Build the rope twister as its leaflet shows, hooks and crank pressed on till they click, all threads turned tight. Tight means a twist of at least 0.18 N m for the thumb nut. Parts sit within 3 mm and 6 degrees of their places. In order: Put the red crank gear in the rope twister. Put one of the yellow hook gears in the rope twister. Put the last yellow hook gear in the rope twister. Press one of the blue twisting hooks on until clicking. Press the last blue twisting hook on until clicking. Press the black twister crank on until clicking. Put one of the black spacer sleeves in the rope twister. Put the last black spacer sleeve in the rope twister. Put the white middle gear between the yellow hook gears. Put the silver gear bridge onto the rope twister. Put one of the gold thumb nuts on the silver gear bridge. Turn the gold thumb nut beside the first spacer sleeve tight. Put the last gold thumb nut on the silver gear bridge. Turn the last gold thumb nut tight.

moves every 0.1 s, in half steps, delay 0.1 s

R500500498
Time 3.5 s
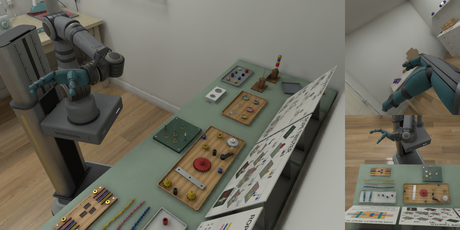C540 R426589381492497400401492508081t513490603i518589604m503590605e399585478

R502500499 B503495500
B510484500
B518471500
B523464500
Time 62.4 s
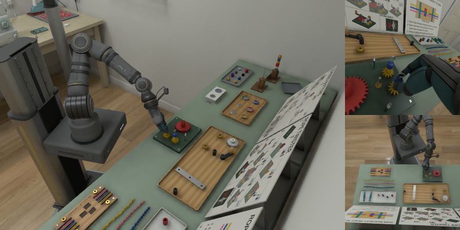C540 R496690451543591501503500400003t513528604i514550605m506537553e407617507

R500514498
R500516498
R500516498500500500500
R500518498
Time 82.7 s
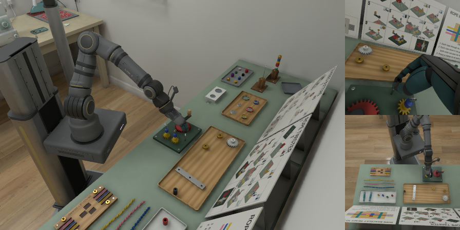C540 R516683445539590519545500411005t514526604i514549605m506538552e422607490

R500512498
R500514498
R500516498
R500514498
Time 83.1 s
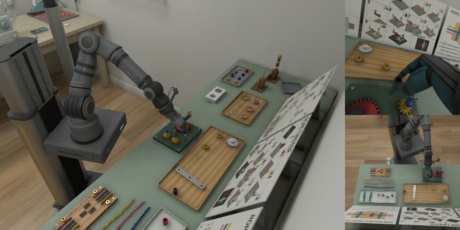C540 R516684445539590519545500411005t514526604i514549605m506538552e422607490

R500514498
R500514498
R500516498
R500516498
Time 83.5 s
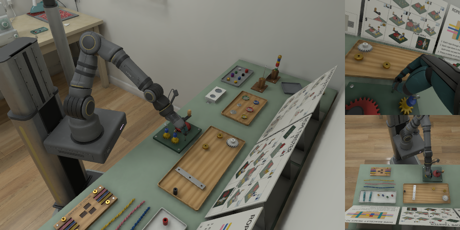C540 R516687444539590519545500411005t514526604i514549605m506538552e423607489

R500514498
R500514498
R500516498
R500516498
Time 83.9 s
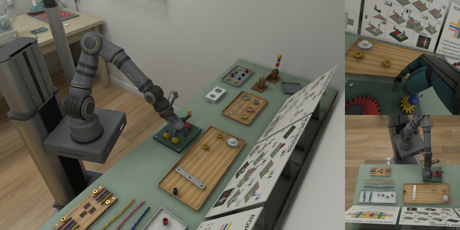C540 R516689444539590519545500411005t514526604i514549605m506538552e425608489

R500516498
R500514500t502512497i500490497
R500514500
R500514500
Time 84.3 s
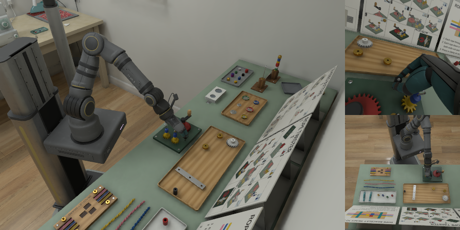C540 R516692444539590519545500411004t514527604i513549606m506538552e426608488

R500514498
R500514498
R500514498
R500516498
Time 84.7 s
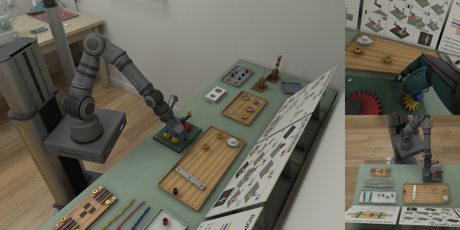C540 R516694445539590519545500411004t515527604i513550606m506538552e427608488

R500514498
hold
hold
Rt500510497i502489496
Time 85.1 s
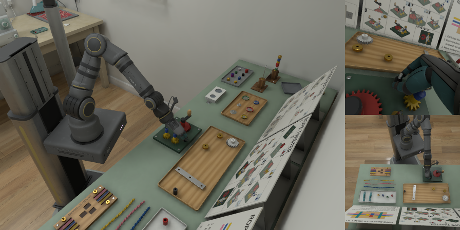C540 R516696444539590519545500411004t515527605i513549606m506538552e429608487

hold
hold
Rt500506498i501495498
Rt500501500i500501500
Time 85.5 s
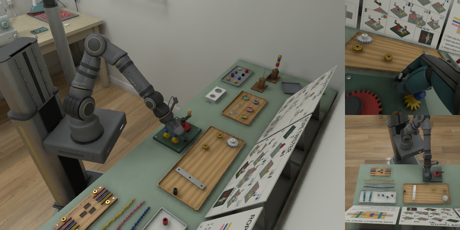C540 R516696444539590519545500411004t515527605i513549605m506538552e429608487

Rt500499500
Rt500499500i499502500
Rt500498500i499502500
Rt500498500i499503500
Rt500494500i500507500m500499504
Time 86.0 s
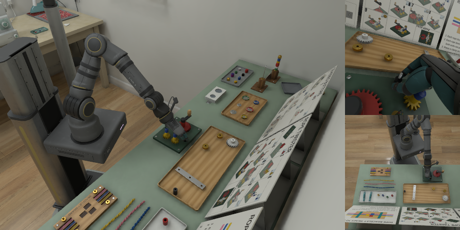C540 R516696444539590519545500411008t515525605i513552606m506538552e429608487

Rt499497500i500505500m500500504
Rt498498500m500497505
Rm500499505
R500490498m500501503
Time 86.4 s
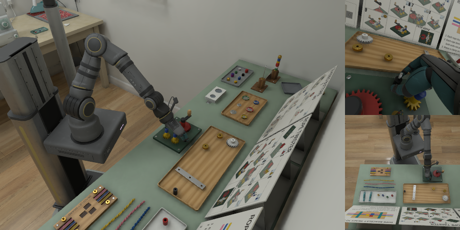C540 R516696444539590519545500411014t514521605i513557606m506537556e429608487

R500474498m500501503
R498452493500502500500
R494430482500506500500
R489416462500512500500i500501500m500500502
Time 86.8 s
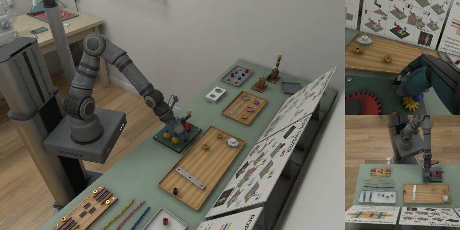C540 R516693444539590519545500411014t513520605i513558606m506537561e427608488

R480412438500520500500
R472420413500526500500
R466434395500530502500
R463450384500532502500
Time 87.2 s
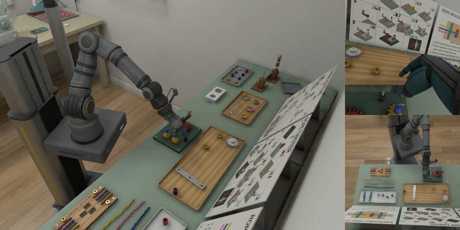C540 R514680436540590516537500407015t513520605i513559606m506537562e422607490

R460466377500532502500
R461480373500534502500
R462492371500534502500
R462504371500534502500
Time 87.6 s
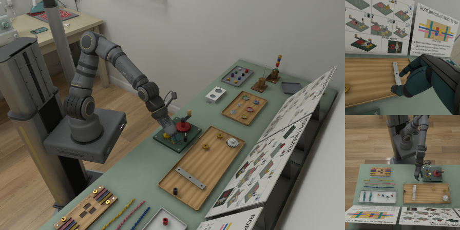C540 R508673417542591509520500402015t513520605i513559606m506537562e425607488

R463514374500534502500
R466528378500534502500
R472544386500532502500
R478556404500528502500
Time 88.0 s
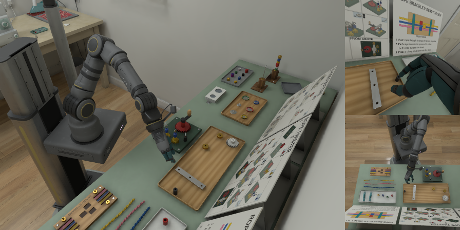C540 R502674396541591501501501400015t513520605i513559606m506537562e434608481

R486566424500522500500
R494564449500516500500
R501558471
R505540487
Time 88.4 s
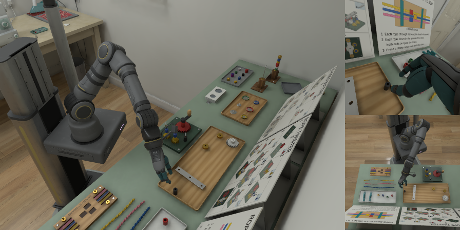C540 R499684383540591495487501401015t513520605i513559606m506537562e445612474

R503524495
hold
hold
R500500500
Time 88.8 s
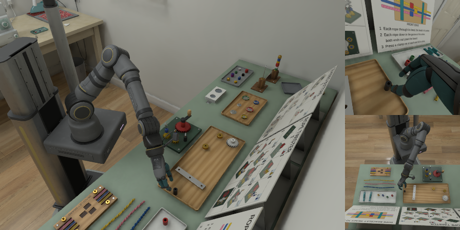C540 R500689381540591495485500401015t513520605i513559606m506537562e448614472

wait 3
R506510499
R513522499
R519536497
R519544497
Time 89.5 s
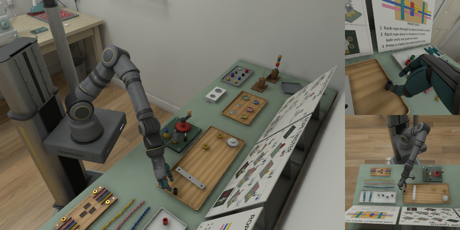C540 R500690381540591495486500401015t513520605i513559606m506537562e448615472

R519540497
R515534498
hold
hold
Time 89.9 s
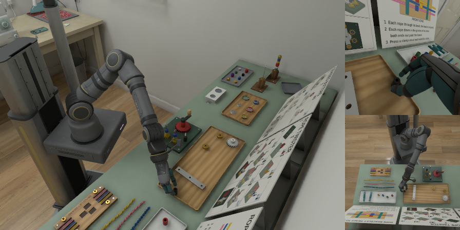C540 R503697380540591495486501401015t513520605i513559606m506537562e452618470

hold
Rt500504500i500496500
Rt500506500i500493500
Rt500506500
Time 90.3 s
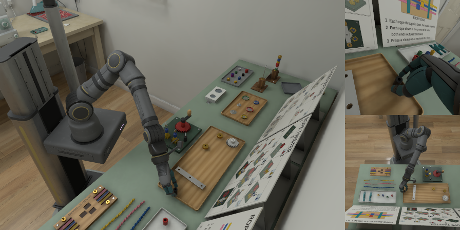C540 R504698380540591495486500401014t513521605i513558606m506537562e453619469

Rt500506500i501493500
Rt500505500i501493500
Rt500502499i500497499
Rt500506498i501494498m500500499
